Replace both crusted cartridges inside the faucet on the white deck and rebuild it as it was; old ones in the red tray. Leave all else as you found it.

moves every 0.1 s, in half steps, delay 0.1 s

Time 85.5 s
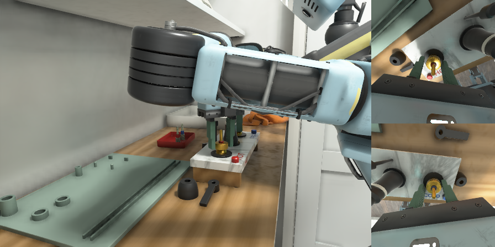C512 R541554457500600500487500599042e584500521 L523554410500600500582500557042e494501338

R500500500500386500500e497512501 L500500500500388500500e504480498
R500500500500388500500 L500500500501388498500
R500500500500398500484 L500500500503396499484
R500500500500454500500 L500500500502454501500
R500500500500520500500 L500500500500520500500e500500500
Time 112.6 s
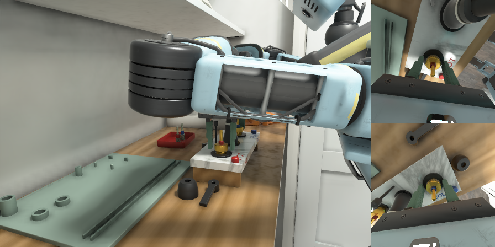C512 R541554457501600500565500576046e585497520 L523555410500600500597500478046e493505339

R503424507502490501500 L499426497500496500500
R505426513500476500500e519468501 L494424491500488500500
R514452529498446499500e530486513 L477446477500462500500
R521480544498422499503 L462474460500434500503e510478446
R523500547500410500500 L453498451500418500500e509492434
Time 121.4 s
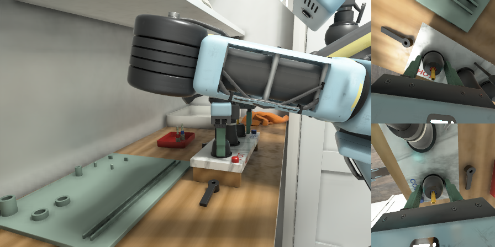C512 R542557457500600500408500540064e583508521 L523558410500600500514500599064e494499338

R500490500 L500488500
R500466500 L500458500
R497440501 L499430497
R497424501 L498414496500498500500
R489428505 L496424485501486498500e515458479
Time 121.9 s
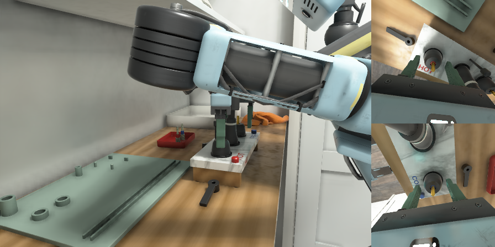C512 R541548457500600500408500540064e583503521 L522547410500600500514500599064e496494337

R470448516496500502500 L487450459503460495500
R449476528493500503495 L478482437506434492493
R432508536491500503500e501518506 L472516428505418489500
R428538538488500504491e500530507 L471542429505410489483
R434564537487500505500 L474562436505408489500
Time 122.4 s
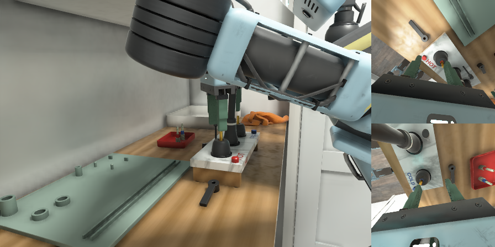C512 R529540464498600494408501540052e583504521 L517541396505600505462497593050e500495316

R444576529488500507493 L479574442507412490490
R453580523491500506500 L480578448507416490500e528546420
R463572518492500504500 L483570457506430492500e528536434
R479558513495500504500 L491558474503458495500
R492540504 L495544489501482498500
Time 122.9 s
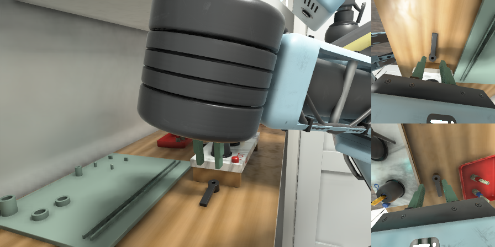C512 R516560471494599485408501540043e583516522 L512560383507599515410500543034e506506297

R499518502
L500506500500500500497
hold
hold
hold
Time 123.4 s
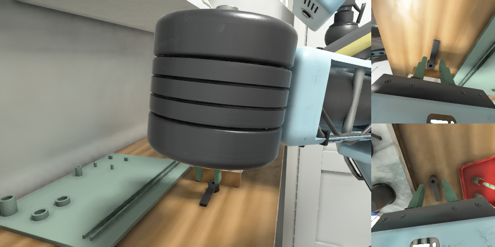C512 R516563471493599485408500540043e583518522 L512564382507599516408500540031e506507296

hold
R499520497 L501520503
R497540493 L504540505
R497548493e497516498 L504548508
R496540495 L503540507
R499522497500498500500 L503524502
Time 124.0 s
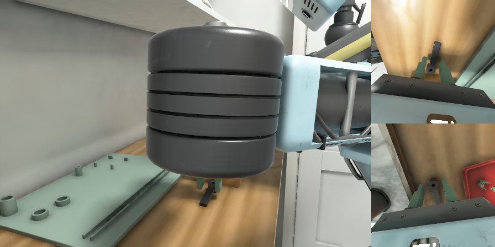C512 R515572470493599485408500540043e582521522 L513573384507599515408500540031e505511298

R501508498
L500500500
R500500500
R500500500500500500460 L500500500500500500469
R500500500500500500460 L500500500
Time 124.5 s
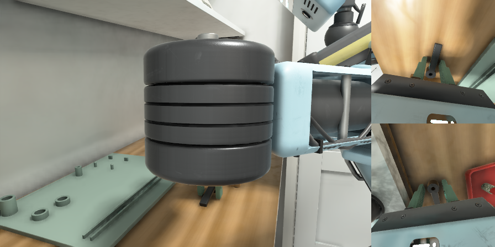C512 R515573470494599485408500539043e582522522 L513574384507599516408500540025e505511298

R500500500500500500460
R500500500500500500472
hold
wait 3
R500474500 L500470500
R500448500 L500438500e506470499
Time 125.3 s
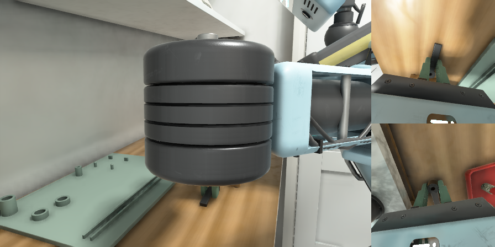C512 R515573470494599485408500539026e582521522 L513573383507599515408500540015e505510298

R500424500 L500414500e507456500
R503418499 L500404500
R516424491504502498500 L502406501
R533432484507502497500 L502408504
R554442474509500497500 L506424516496498502500
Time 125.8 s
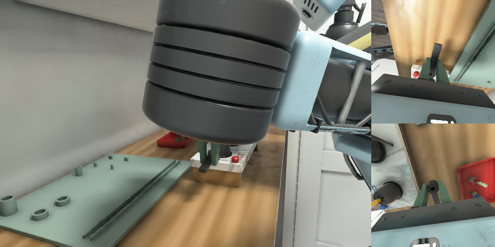C512 R518553468494599486408500540026e582511521 L513550384506599516408500540015e506500298

R567450469511500495500e507458500 L512440532491498503500
R570454468512500493500 L519460554487500505500
R569456470512502493500 L523474569485500507500e478444603
R560464473511502495500 L523484569485500507500e483452602
R549472478508500496500 L519490557489500505500e492464586
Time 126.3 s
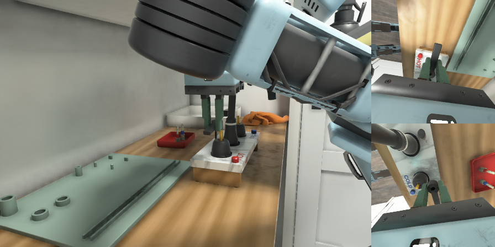C512 R535540460498600497408499540026e584501520 L517537396502600505408500539015e501487320

R533494484505500496500 L513506538493500503500
R517514490 L506520519496500502500
R506516495501500498500 L503518507
hold
L500500500
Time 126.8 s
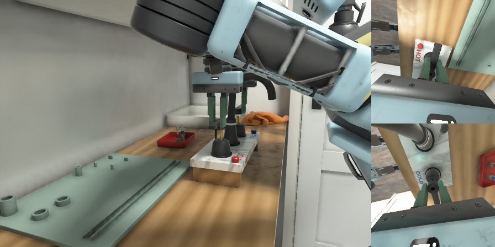C512 R541540457500600500408500540026e583500520 L520539403500600500408500539015e500485328

hold
hold
R499504502 L500504500
R500508500 L502508501
R500510500 L502510501
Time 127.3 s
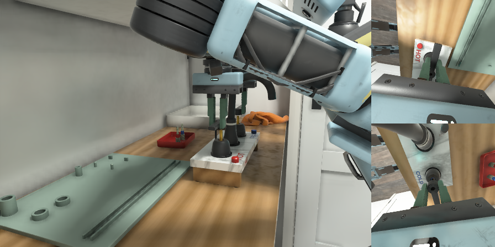C512 R541541457500600500408500540026e583501520 L520540403500600500408500539015e500486329

R498510499 L501512498
R500512500 L501512498
R500512500 L500510500
R500512500 L500512500
R500510500 L500512500
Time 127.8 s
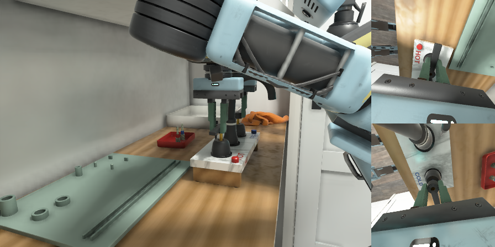C512 R541544457500600500408500540026e583502520 L520544403500600500408500539015e499487329

R500510500 L500510500
R500510500 L500510500
R500512500 L500510500
R500512500 L500512500
R500510500 L500512500
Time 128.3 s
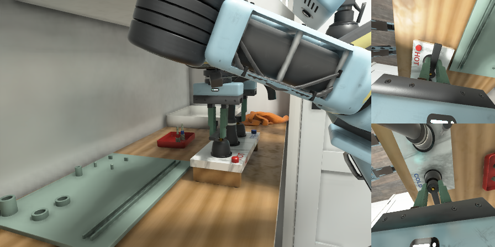C512 R541547457500600500408500540026e583504521 L520546403500600500408500539015e498489329

R500508500 L500510500
R500506500
hold
hold
R500502500500500500516 L500500500500500500517
hold
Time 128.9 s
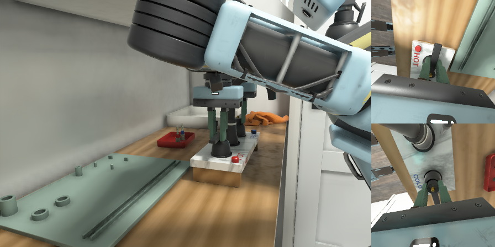C512 R541548457500600500408500540028e583505521 L520548403500600500408500539017e498489329

hold
hold
R501490498 L500488500
R500474500 L501464498500502500500
R503460499e504472498 L505456496500518500500e509480497
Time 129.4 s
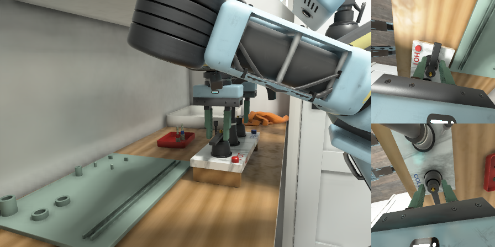C512 R541546457500600500408500540042e583504521 L520544403500600500408500540032e499488329

R511454502500500500497 L513466492500548500500e506488495
R525466510 L518486488498572499500e499504494
R540484515 L522502486498584499500e495516494
R551504518500498500495 L523514484498586499500e492524497
R552514516 L521516483500586500500e493524493
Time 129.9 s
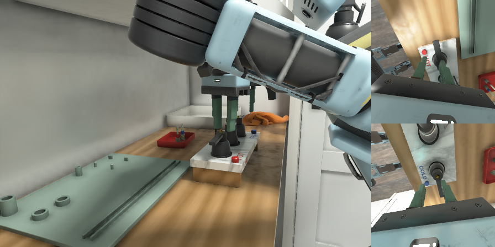C512 R551540460499600500408499540034e589500524 L525542400500600500456500590032e498490327

R543526512 L520520485500584500500e493522495
R526538508499500497500 L519526486499582502500
R512542503 L515530489498566499500
R503536502 L510534492498542499500
R502522501500500500497 L505528496500522500500
